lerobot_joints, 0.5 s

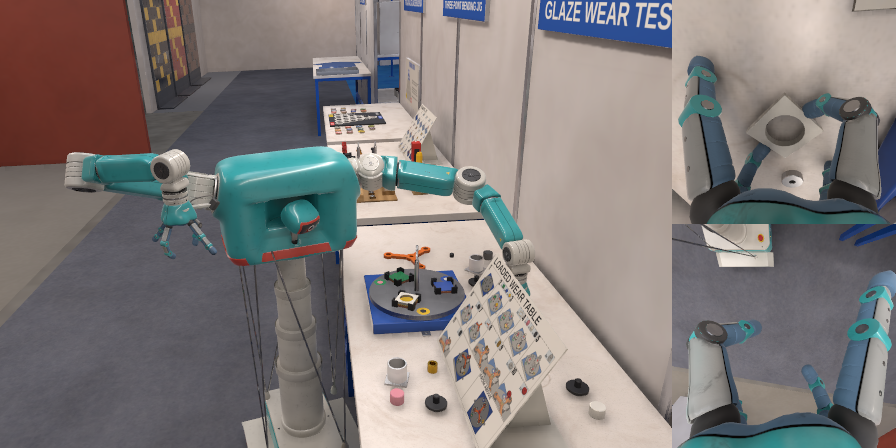R joints 107 91 -80 121 -61 96 -82, 342 -331 333, 0 0 -100, 70 -71 0, 65, tips 0 -39 120, 95 0 110, 0 39 120, -95 0 109. L joints 53 74 -74 69 -85 66 -58, 464 555 3, -1 0 -100, 46 -89 0, 51, tips 0 34 114, 87 0 116, 0 -31 112, -86 0 117. Torso joints 491. Base. Camera 1638 -314 897, -89 26 -38, 30 95 -4
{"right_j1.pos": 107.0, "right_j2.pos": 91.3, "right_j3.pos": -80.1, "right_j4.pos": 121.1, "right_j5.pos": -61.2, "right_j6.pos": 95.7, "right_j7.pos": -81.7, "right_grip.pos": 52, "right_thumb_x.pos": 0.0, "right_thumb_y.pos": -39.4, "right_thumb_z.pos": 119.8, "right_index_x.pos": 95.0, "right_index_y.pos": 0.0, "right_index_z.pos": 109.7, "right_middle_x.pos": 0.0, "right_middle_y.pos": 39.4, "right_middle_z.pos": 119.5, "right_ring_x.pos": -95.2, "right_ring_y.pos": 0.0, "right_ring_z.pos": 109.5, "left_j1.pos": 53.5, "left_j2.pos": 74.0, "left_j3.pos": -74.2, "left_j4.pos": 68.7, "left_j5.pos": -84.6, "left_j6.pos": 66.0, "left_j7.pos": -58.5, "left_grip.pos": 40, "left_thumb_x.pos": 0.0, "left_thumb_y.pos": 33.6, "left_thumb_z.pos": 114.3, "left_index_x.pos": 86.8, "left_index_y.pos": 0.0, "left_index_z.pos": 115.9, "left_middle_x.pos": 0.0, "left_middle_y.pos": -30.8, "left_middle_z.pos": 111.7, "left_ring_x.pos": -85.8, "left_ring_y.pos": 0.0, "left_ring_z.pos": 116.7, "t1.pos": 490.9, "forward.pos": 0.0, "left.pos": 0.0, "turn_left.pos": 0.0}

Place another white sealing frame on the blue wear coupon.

{"right_j1.pos": 107.0, "right_j2.pos": 91.3, "right_j3.pos": -80.1, "right_j4.pos": 121.1, "right_j5.pos": -61.2, "right_j6.pos": 95.8, "right_j7.pos": -81.7, "right_grip.pos": 52, "right_thumb_x.pos": 0.0, "right_thumb_y.pos": -39.3, "right_thumb_z.pos": 119.8, "right_index_x.pos": 95.9, "right_index_y.pos": 0.0, "right_index_z.pos": 108.5, "right_middle_x.pos": 0.0, "right_middle_y.pos": 39.7, "right_middle_z.pos": 119.5, "right_ring_x.pos": -97.2, "right_ring_y.pos": 0.0, "right_ring_z.pos": 107.4, "left_j1.pos": 56.2, "left_j2.pos": 86.7, "left_j3.pos": -72.3, "left_j4.pos": 92.2, "left_j5.pos": -85.6, "left_j6.pos": 70.2, "left_j7.pos": -58.4, "left_grip.pos": 29, "left_thumb_x.pos": 0.0, "left_thumb_y.pos": 26.0, "left_thumb_z.pos": 112.8, "left_index_x.pos": 75.2, "left_index_y.pos": 0.0, "left_index_z.pos": 122.0, "left_middle_x.pos": 0.0, "left_middle_y.pos": -21.7, "left_middle_z.pos": 108.0, "left_ring_x.pos": -79.8, "left_ring_y.pos": 0.0, "left_ring_z.pos": 120.1, "t1.pos": 490.9, "forward.pos": 0.0, "left.pos": 0.0, "turn_left.pos": 0.0}
